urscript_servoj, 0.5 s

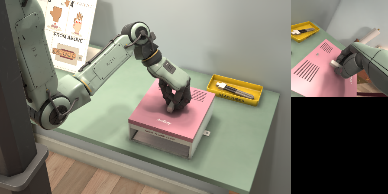R joints 24 0 109 -35 -93 64, 430 -276 116, 0 -2 -100, -7 -100 2, 11, tips 20 41 148, 31 71 150, 8 71 150, -14 52 68. Torso joints 766. Base. Camera -609 -530 1017, 73 25 -64, 33 -94 1
servoj([0.4112, -0.0072, 1.8951, -0.6194, -1.6231, 1.1151])
rq_move(231)
set_thumb([0.020, 0.041, 0.148])
set_index([0.031, 0.071, 0.150])
set_middle([0.008, 0.071, 0.150])
set_ring([-0.014, 0.052, 0.068])
set_torso([0.766])
set_base([0.000, 0.000, 0.0000])

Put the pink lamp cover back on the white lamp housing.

servoj([0.4099, -0.0077, 1.8985, -0.6198, -1.6256, 1.1153])
rq_move(220)
set_thumb([0.020, 0.037, 0.149])
set_index([0.031, 0.073, 0.150])
set_middle([0.008, 0.073, 0.150])
set_ring([-0.013, 0.051, 0.068])
set_base([0.000, 0.000, -0.0001])
